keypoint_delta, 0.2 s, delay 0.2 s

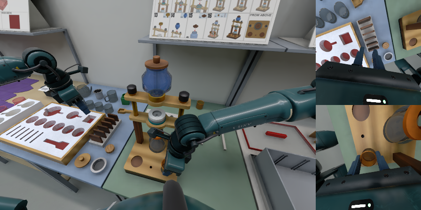R 33 430 190, -20 98 3, 20 1 98, 43. L -295 314 360, 15 98 14, 67 0 -74, 25. Base. Head 6 39. Camera 1276, 0 63 78, 100 0 0

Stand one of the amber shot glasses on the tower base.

R500500500498500488502500512 L500500500 B500500500
